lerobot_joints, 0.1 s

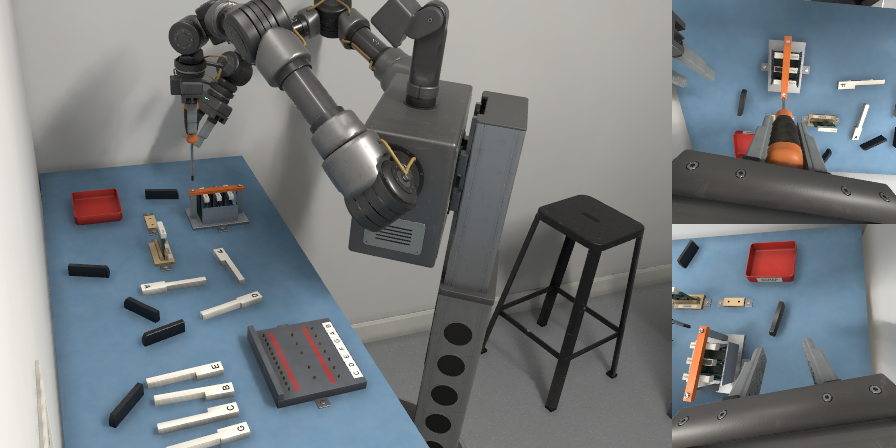R joints 116 38 -126 98 -32 11 -76, 639 -199 144, 36 46 -81, 78 -62 0, 48. L joints 132 -17 -133 65 -53 59 -157, 566 -39 255, 0 0 -100, -46 89 0, 29. Torso joints 690. Base. Camera -78 1337 892, 17 -85 -50, -96 -25 9
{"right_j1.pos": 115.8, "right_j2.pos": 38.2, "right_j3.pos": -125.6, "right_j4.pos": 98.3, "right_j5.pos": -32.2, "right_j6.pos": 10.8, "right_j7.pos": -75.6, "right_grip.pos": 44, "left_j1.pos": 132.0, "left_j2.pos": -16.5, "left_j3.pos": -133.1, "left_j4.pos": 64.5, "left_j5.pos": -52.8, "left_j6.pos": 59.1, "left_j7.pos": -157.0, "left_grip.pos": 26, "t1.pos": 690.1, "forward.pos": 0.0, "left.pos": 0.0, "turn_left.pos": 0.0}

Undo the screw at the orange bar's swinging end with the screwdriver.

{"right_j1.pos": 115.9, "right_j2.pos": 38.2, "right_j3.pos": -125.6, "right_j4.pos": 98.4, "right_j5.pos": -32.2, "right_j6.pos": 10.8, "right_j7.pos": -75.5, "right_grip.pos": 44, "left_j1.pos": 130.4, "left_j2.pos": -15.8, "left_j3.pos": -132.0, "left_j4.pos": 66.5, "left_j5.pos": -52.4, "left_j6.pos": 55.9, "left_j7.pos": -155.6, "left_grip.pos": 0, "t1.pos": 690.1, "forward.pos": 0.0, "left.pos": 0.0, "turn_left.pos": 0.0}
